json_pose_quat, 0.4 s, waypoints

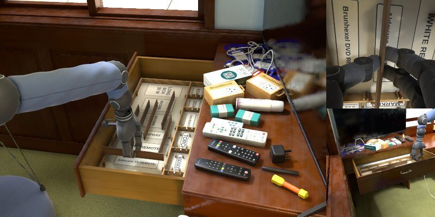R 744 -304 763, 5 10 -99, 31 94 11, 0, tips 0 -9 176, 15 11 178, -15 10 178. Base. Camera 808 -1457 1823, 4 79 -61, 99 -10 -7
{"arm": {"position": [0.744, -0.304, 0.763], "rotation": [0.016, 0.158, 0.986, 0.053], "gripper": 0.000, "thumb": [0.000, -0.009, 0.176], "index": [0.015, 0.011, 0.178], "middle": [-0.015, 0.010, 0.178]}, "base": [0.000, 0.000, 0.000]}

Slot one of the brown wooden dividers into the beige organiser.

{"arm": {"position": [0.738, -0.315, 0.771], "rotation": [0.017, 0.156, 0.986, 0.055], "thumb": [0.000, 0.028, 0.151], "index": [0.015, -0.019, 0.161], "middle": [-0.015, -0.020, 0.161]}}
